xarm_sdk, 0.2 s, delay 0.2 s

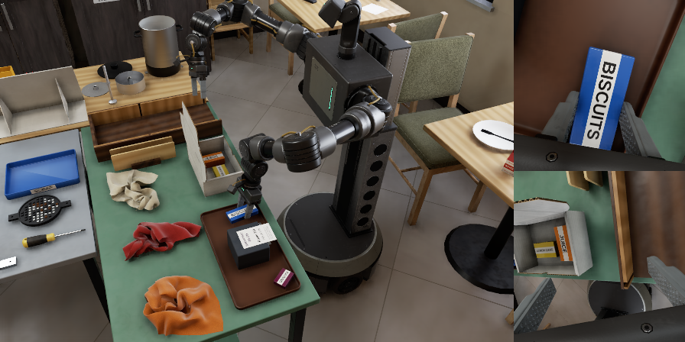R 560 -276 218, 12 41 -90, 13 -91 -40, 110. L 528 244 24, 21 3 -98, 17 -99 0, 48. Base. Camera 833 1302 1202, -24 -71 -67, -95 32 0
right.set_servo_cartesian([559.8, -276.3, 217.7, -156.3, -9.4, 4.0])
right.set_gripper_position(850)
left.set_servo_cartesian([527.7, 243.5, 23.8, 179.9, -12.1, 9.7])
left.set_gripper_position(373)
base.move(0.0, 0.0, 0.0)

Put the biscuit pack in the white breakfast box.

right.set_servo_cartesian([559.9, -276.4, 217.7, -156.3, -9.4, 4.0])
left.set_servo_cartesian([527.6, 242.5, 78.5, 179.9, -12.1, 9.7])
left.set_gripper_position(326)
